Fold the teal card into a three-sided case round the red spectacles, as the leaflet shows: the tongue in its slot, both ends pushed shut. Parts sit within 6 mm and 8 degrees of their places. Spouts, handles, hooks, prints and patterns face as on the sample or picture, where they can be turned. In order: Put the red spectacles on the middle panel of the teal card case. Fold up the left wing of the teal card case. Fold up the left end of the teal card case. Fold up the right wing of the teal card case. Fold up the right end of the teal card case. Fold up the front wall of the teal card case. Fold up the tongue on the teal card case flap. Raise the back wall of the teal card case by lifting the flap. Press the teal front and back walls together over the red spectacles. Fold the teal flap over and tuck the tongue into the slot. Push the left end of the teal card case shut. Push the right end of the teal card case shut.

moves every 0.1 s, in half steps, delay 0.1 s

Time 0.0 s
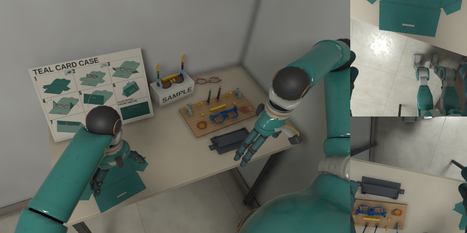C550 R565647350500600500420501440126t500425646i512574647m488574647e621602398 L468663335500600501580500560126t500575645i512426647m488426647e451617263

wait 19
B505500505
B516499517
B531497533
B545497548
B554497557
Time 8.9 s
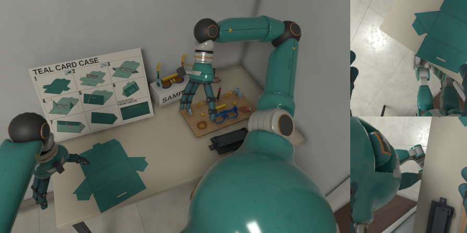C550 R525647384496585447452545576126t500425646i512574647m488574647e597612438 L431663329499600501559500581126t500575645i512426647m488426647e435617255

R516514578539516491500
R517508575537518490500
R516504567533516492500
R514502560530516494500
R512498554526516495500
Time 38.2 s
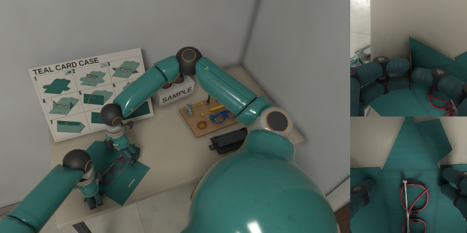C550 R458710379501600500588499453084t500449646i512550646m488550646e517626417 L441707338498600504458495590003t500513629i512493630m488493630e430629264

L479494502503550501500i500488500
L479498502502554499500t500505500m500493500e502498492
Ri500497501e498500497 L481498501502556499500
L482498498502556499500
L481500493502554499500
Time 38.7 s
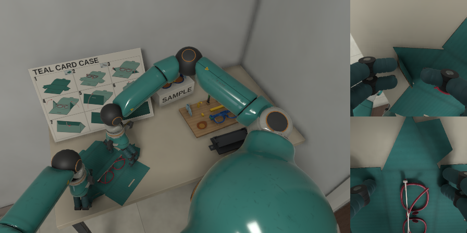C550 R458710379501600500588499453083t500449646i512550646m488550646e517625416 L436705338501600508508492599026t500523629i512479630m488479630e430629260

L487510492502554499500
L493522493502550499500
L495532496502538499500
Ri500496501 L499536498502526499500
L500532500
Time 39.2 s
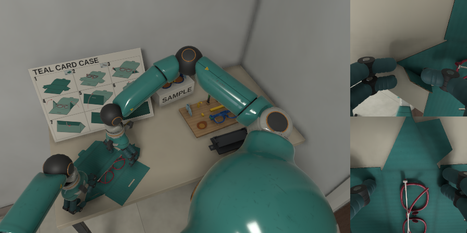C550 R458710379501600500588499453083t500449646i512550646m488550646e517625416 L434709336505600508546490588027t500523629i512479630m488479630e430632259

L500522500500504500500
L500514500
hold
Li500500501m500499501
hold
Li500500502
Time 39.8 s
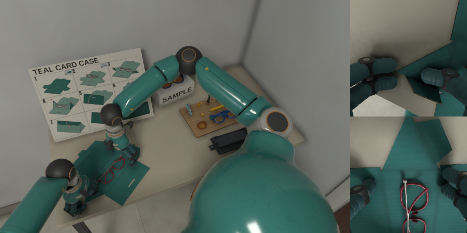C550 R458710379501600500588499453084t500449646i512550646m488550646e517625416 L434713336505600508551490585027t500523629i512479629m488480630e429634259

R500520500t500501500 L503504505500498500500m500498502
R500522500 L506502508500496500500
Ri500496502 L508502512i500499502e499494510
L508502512
L508504512
Ri500495501 L506504513
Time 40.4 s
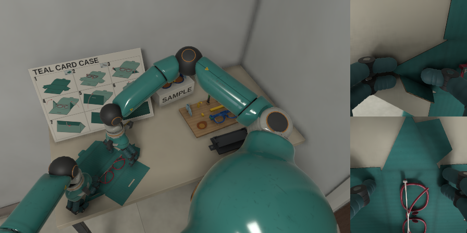C550 R458710379501600500588499453084t500449645i512550647m488550646e517625416 L435713338504600508550491586028t500523629i512479631m488478631e429634261

L505502511
L503500508
L502496506501500497500i500502500m500501500
Ri500495501 L502492506
L503486505i500504499m500502499
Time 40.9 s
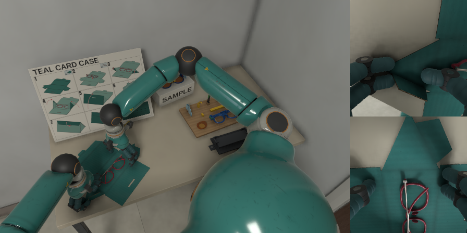C550 R458710379501600500588499453084t500449645i512550647m488550646e517625416 L436712340505600508550491586030t500523629i512476632m488477632e429634263

L504480507i500504498m500503498
L505476511i500505497
Ri500494501 L507474514i500506497m500504498
L509472518
L512474521i500507497
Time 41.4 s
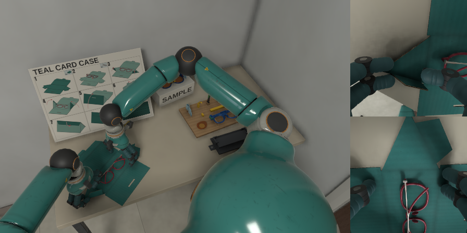C550 R458710379501600500588499453084t500449645i512550647m488550646e517625416 L437707341505600508550491586030t500523629i512475632m488477632e429632264

Rt500501501 L513478523503500498500i500507498m500504498
L514482524508500494500
L515484526512498492500i500505499
L513488527515498490500i500503500
L513492527517500489500i500501500m500499501
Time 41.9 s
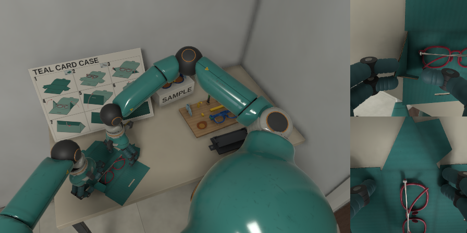C550 R458710379501600500588499453084t500449646i512550647m488550646e517625416 L441700347509599514549483585024t500523629i512482629m488481629e429631265

Ri500494501 L510496522516500492500m500498501
L504498509i500499501
L496500498500500500500i500498501e502490496
L488502486491500504500i500497501
L483504478486500507500
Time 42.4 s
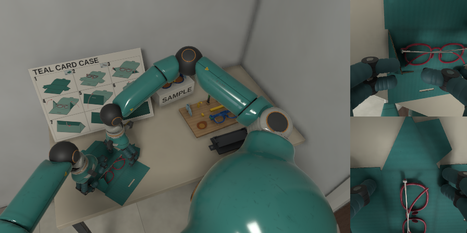C550 R458710379501600500588499453084t500449646i512550647m488550646e517625416 L443699350513597522548474584025t500523629i512482630m488479630e429631264

L481510472484500508500i500498500
R500520500 L482512473485500510500
R500508500t500502500 L484508477488500508500i500499500
R500494500 L486504483493500504500
R500492500i500494500
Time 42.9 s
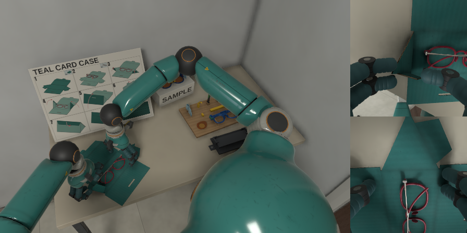C550 R458710379501600500588499453083t500449646i512548647m488550646e517624416 L438701343505599509550489586027t500523629i512479630m488479630e430629264

Rt500501500i500500499
Rt500499500i500504499 L502500499
hold
R500498500t500503500i500495496m500495500 L500500500t500504500i500496500m500495500
R502486499t500510493i500488488m500487491 L501486502496496501500t500511502i500487503m500487503
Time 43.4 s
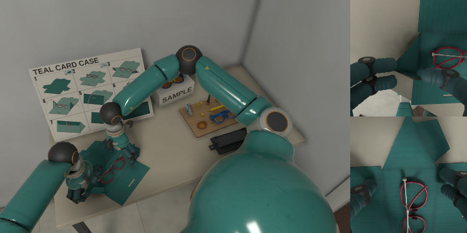C550 R458709379501600499588499453081t500450646i512547647m488550646e517624417 L438701342505599509550490586027t500523629i512479630m488479630e430629263

R506472498t500512490i500487486m500487490 L505474504494490502500t500514508i500479514m500479514
R509466499501496502500t500510489i500488488m500486486 L510472508494476502500t500523516i500479515m500479515
R511468502501490502500t500511489i500496494m500490491 L515478512494464502500t500519513i500486510
R512476507501484502500t500509492i500496497m500496494 L517484518496454501500i500491505m500491505
R517486511501476504500i500497499m500498498 L518490519496446501500i500495502
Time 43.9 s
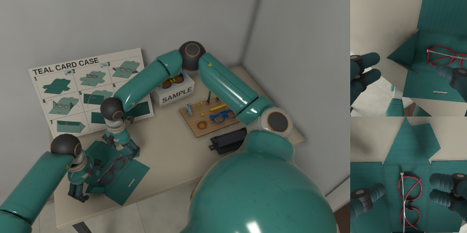C550 R460703379500600500590500455049t500465634i512531631m488531633e520620418 L439696343503600505535494593074t500546643i512455645m488455645e430626267

R522498514501470504500t500502501i500499499m500498499 L516496521497446499500t500501500m500497501e503488529
R527508518502468506500t500494508i500497499m500496499 L514498522497446499500e503486527
R525512519502468506500t500495504i500499500m500499500 L513496520497446499500e503488527
R525512519503466505500t500502497 L511496517496444501500
R524512518502470503500 L510496515496444501500
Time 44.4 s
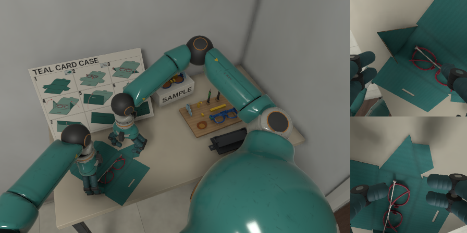C550 R465702383496600500598504481044t500467635i512528630m488527630e526619424 L444694349501600503486497599083t500550645i512450647m488451647e431623274

R522514514499478503500t500504496 L509496513497444499500
R517512511499484503500 L508494512497446499500
R512512504501490502500 L508494509497446499500
R507512503 L509502511497450499500
R503512501 L508512512497456499500e504494521
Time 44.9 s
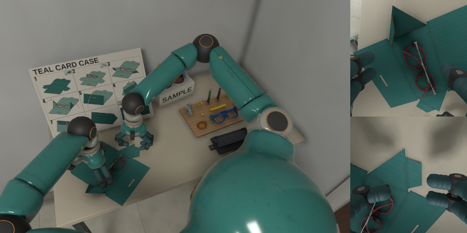C550 R470705386493600500600507501040t500471629i512528630m488528631e531621429 L446693353501600501435500576083t500550645i512450647m488451647e432621280

R500512500 L507528517498462501500
R500512500 L507540522498468501500
L504544521497476499500
L503538519500482500500
L502524511500490500500
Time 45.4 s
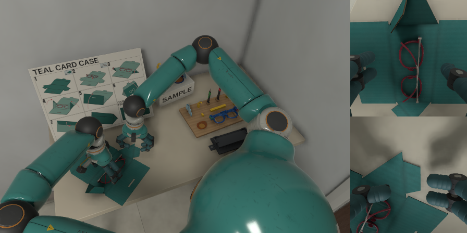C550 R471708386494600500600506500040t500471629i512528630m488528631e530622429 L448700357501600499416502555083t500550645i512450647m488451647e432623287

L501508504500496500500
hold
hold
R496506493498508497500 L504508507
R488512486493518493500 L507514514
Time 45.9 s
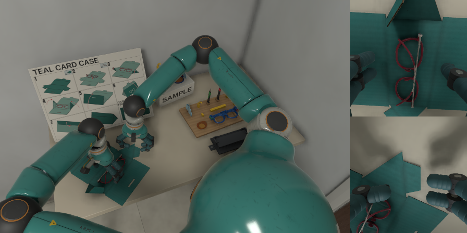C550 R471708386493600500600507500040t500471629i512528630m488528631e530622429 L448703359501600499414502550083t500550645i512450647m488451647e432625289

R484520484492524491500 L507520517
R483524485492526491500 L504520514
R486522486493522493500 L503520508
R489516488495516496500 L503520505
R492510491496508498500 L502518503
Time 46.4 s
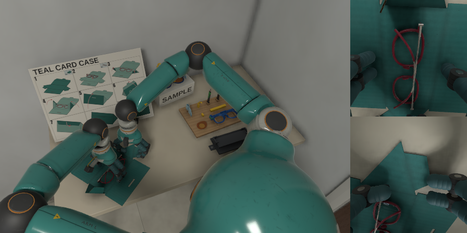C550 R467713382500600494598499479040t500471629i512528630m488528631e524627425 L449708362501600499414502551083t500550645i512450647m488451647e432628293

R493504493 L503518501
R494500494 L502518499
R495500496
Lt500501501
R501498504501498502500
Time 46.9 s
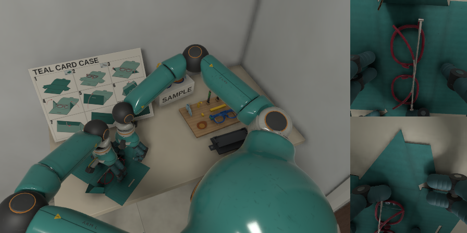C550 R466714380501600493597498477040t500471629i512528630m488528631e523628424 L450709362501600499414501550083t500550645i512450647m488450646e432628293

R509494513505488504500
R516492521507478507500
R523490523508474509500
R524490522508474509500
R516498516507482507500
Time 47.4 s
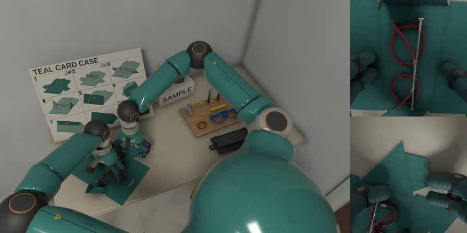C550 R469712383497600497600503491040t500471629i512528630m488528631e527626427 L450709362500600500414500550083t500550645i512450647m488450646e432628293

R506510508505490504500
R499518503e495500496
R499520503
R499512503
hold
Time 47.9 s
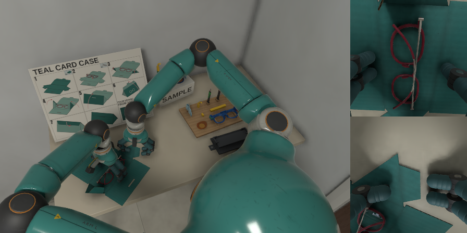C550 R471714386493600501600507500040t500471629i512528630m488528631e529625428 L450709362500600500414500550083t500550645i512450647m488451646e432628293

hold
R491502501i500500501 L500524500
R484502501500502500500 L500530500
R478502500 Li500501500
R479502502 L502530499t500502501
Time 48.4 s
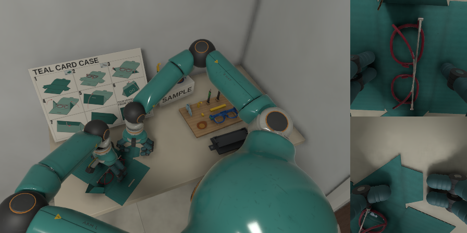C550 R469714385493600501600507499039t500471629i512528630m488528630e527625427 L449709362500600500414500550083t500550645i512450646m488450646e432628293

R485502503
R488500503m500498500 Lm500500501
R489500502499500498500i500497500m500496499
R489498502498500497500i500496500m500495499
R489494502498500497500i500495499m500494498 Li500501501
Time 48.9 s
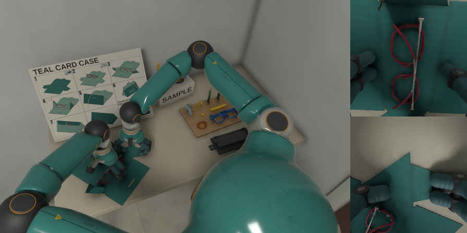C550 R468714385495600501600505499043t500471629i512531632m488532632e526626426 L450709362500600500414500550083t500551646i512450646m488450646e432628293

R489492502499500498500i500494499m500493498 Lm500500502
R487490502i500493498m500492497
R485488503500500500500m500491497 Lt500502500
R481488503i500492498
R478488503i500491498m500490497
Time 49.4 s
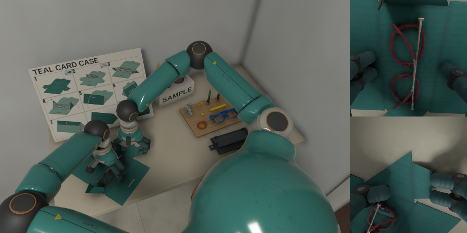C550 R467712385498600500600502499043t500471629i512531632m488532632e525625426 L450709362500600500414500550083t500551646i512450647m488451647e432628293

R473492503i500491498m500489497
R473500503501502504500i500492498
R476506504499500506500 Lm500499501
R481508503499500506500i500502500m500499501
R483510504i500505501m500502501
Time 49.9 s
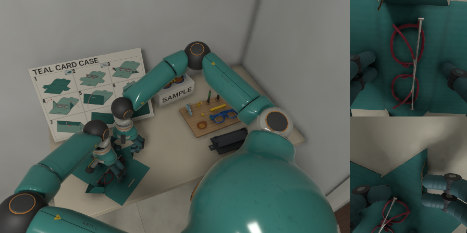C550 R462710385495600500600505499034t500471629i512523629m488521628e524625424 L449709362501600500414501550083t500550645i512450647m488450647e432628293

R485516503i500505501m500505502
R489520502m500506502
R494520502m500507502 Li500501500
R497512502m500506502
Rm500502501
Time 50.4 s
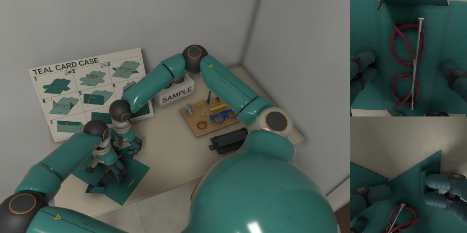C550 R459713385494600500600506499039t500471629i512527630m488527630e522628423 L449709362501600500414501550083t500550645i512450647m488450647e432628293

hold
Lm500499500
hold
hold
R496504505
Lt500503501
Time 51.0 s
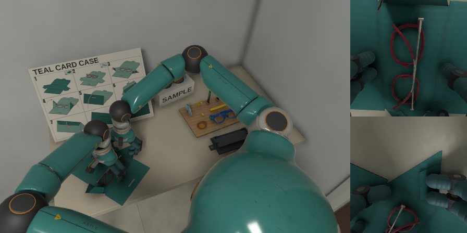C550 R459714385494600500600506499039t500471629i512527630m488528631e522628424 L450709362500600500414500550083t500550645i512450646m488450646e432628293

R496504505
hold
hold
hold
R504494502t500506500i500495500m500495500 Lm500499501
R513482501
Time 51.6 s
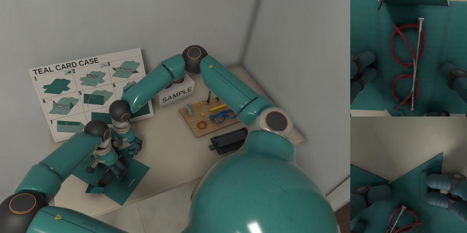C550 R459714386494600500600506499039t500471629i512528630m488528631e522628424 L450709362500600500414500550083t500551646i512450646m488450646e432628293

R522472500501494502500m500495500 Li500502501
R526470499501484502500i500497500m500496500 L502528499
R523474502498470501500t500497500i500500501m500499500 L502514499
R515482504498460501500t500499499i500498499m500498499e521490513 L499500498m500499501
R508492512498454501500t500501500i500499500m500499500e515498512 L497492495e502492496
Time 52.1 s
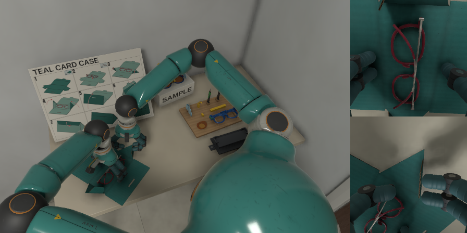C550 R465706386493600499599507515030t500476629i512523631m488522631e528623428 L450709362500600500414501550083t500551646i512451647m488451647e432628293

R503496515499450503500i500498499m500498499 L491488487i500499500e500484486
R501500519499448503500i500499501m500500501 L484488472t500499499m500501499e495488467
R501502519499448503500t500502500i500498500m500498500 L475494459t500498499
R501506519500448500500t500501500i500500501m500500501 L476502456
R501506519499448503500 L478504464t500499500
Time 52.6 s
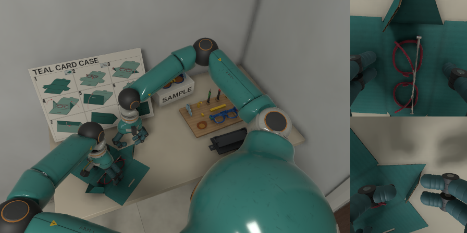C550 R466706390493600494581509558026t500478629i512521630m488521631e532626431 L446706356501600499414501550084t500552645i512451647m488451646e431626285

R503516515499450503500i500501500m500501500 L487516477
R504526509499454503500 L494520492
R503534505501464502500e497516502 L498520497
R503534501500478500500 L499518498
R502530499500490500500 L501518497
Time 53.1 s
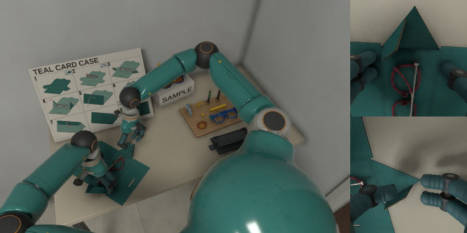C550 R467711393495600492554510584026t500478629i512521630m488521631e533631433 L443709352500600500414501551083t500550645i512451647m488451646e430627282

R500526500500496500500
Li500499500
L499518498
R497506499
Ri500501501 Lm500499501
hold
R495504496i500501502m500501502 L501520497499500498500
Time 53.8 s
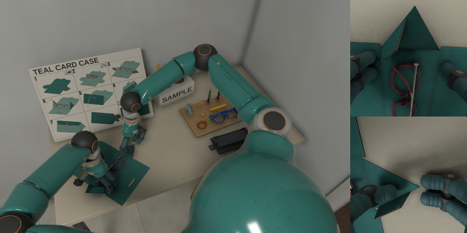C550 R467715393495600492549510587025t500478629i512521630m488521630e532633433 L443709352500600500414500551083t500550645i512451646m488450646e430627282

R493502490 L501524497
R491502487 Lm500500501
R491504487 Lt500502501
R491504487
R490504485i500500501
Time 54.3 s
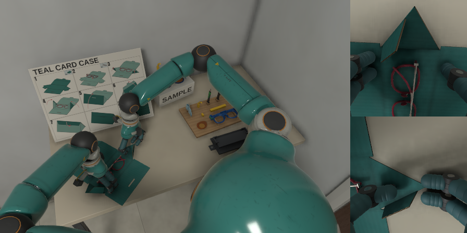C550 R466714390495600492549510586026t500478629i512522631m488522631e530633432 L443709352500600500414500551083t500550645i512450646m488450646e430627282

R491502489
Ri500498501
R497498495
R496492493i500496500
R496486493m500498499
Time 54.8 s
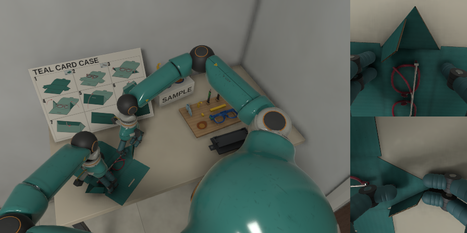C550 R465714389495600492549509586028t500478629i512524632m488523632e529632431 L443709352500600500414500551083t500550646i512451646m488451646e430627281

R494480492i500495498 Lt500503500
R492476488i500494497m500496498
R492474484i500493497 Li500499501
R489474481m500495497
R488476479i500493497 Lm500499501
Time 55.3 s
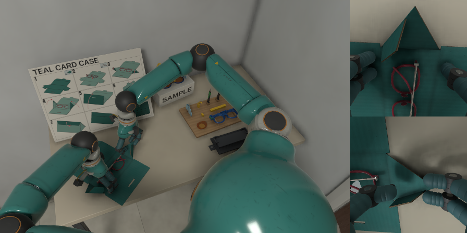C550 R464708387495600492549509586028t500478629i512524632m488523631e528630429 L443709352500600500414500551083t500550646i512451647m488451646e430627282

R484478477494498502500i500493497
R483480475491500504500m500497499
R483484475488500508500 Lt500503500
R483488475485500510500m500500501 Li500498500
R484492477484500508500i500499500m500502501
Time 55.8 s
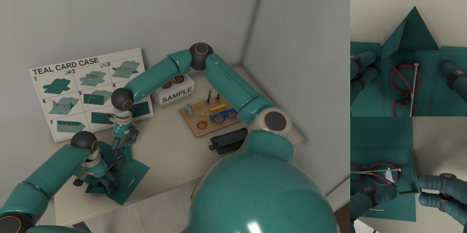C550 R460702381491598485548517586023t500478629i512517629m488519629e528629429 L443709352500600500414500551083t500550645i512451647m488451647e430627282

R485494481484502508500i500501500m500502501
R493498493i500502501m500502501 Lt500504500
R501500504500500500500
R508502516508498494500i500503501e498484494
R511506524513500491500
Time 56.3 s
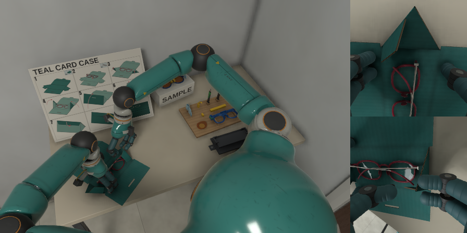C550 R459701378488597478548525584024t500478629i512519630m488521630e529630430 L443709352501600500414500551083t500550645i512451647m488451647e430627282

R513510527515500490500i500502501
R514512529515500490500 L501522497
R512508526513500494500 L501508497
R508506519507500496500 L501496497
R505504511503500498500 L500494500m500498500
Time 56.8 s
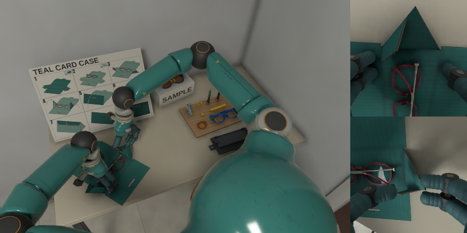C550 R463703385495599490549511586026t500478629i512521631m488521631e529627429 L443709351501600500414501551085t500552645i512449647m488451647e430627281

L501494502t500499500i500501500
Lt500498500m500500499
R500500500 Lt500497500
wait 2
R501500497
hold
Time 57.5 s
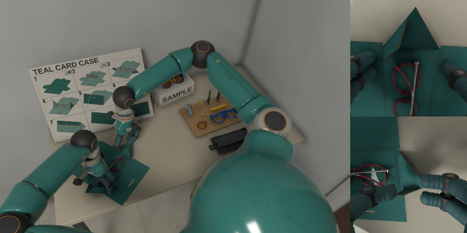C550 R463703386495599491549510587026t500478629i512521631m488521631e529627429 L443708351501600499414501551084t500551645i512450647m488450646e430627282

R501500497
hold
hold
hold
R506488501502506499500t500501500i500499500m500499500 L498492504t500502500i500499500m500498500
R510476501503514498500 L497484507
